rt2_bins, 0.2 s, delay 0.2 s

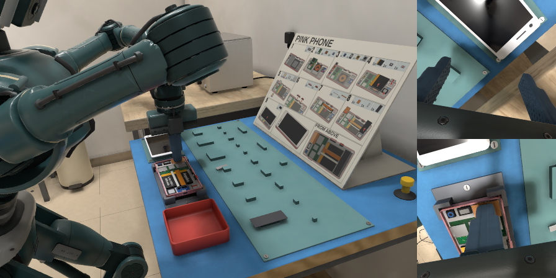R 340 -39 31, 0 0 -100, 100 -2 0, 0. L 372 163 75, 1 0 -100, -50 87 -1, 85. Base. Camera 222 -735 376, 26 88 -40, 95 -31 -9

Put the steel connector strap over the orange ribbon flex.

0 148 117 134 128 129 138 167 128 128 128 128 128 128 57 128 128 128
